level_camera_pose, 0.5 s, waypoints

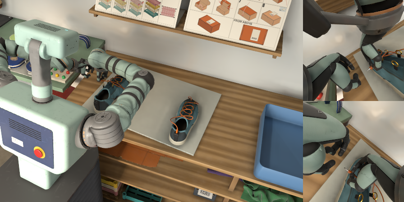R -210 1029 1194, -21 97 -15, 45 23 86, 0, tips 14 31 90, 16 45 92, 6 38 53. L -262 1008 1215, 39 92 3, -39 19 -90, 5, tips 14 -27 90, 15 -53 92, 6 -36 62. Base. Camera 1123, 4 70 72, 100 -5 0
R447757548479597485545523586000t500500500i500500500m500500500 L435752554539592503461519410005t500500500i500500500m500500500 B500500500

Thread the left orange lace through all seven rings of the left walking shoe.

R442750549464593492540523589000t502515491i503486489 L427747555536593493461508408005m499500500
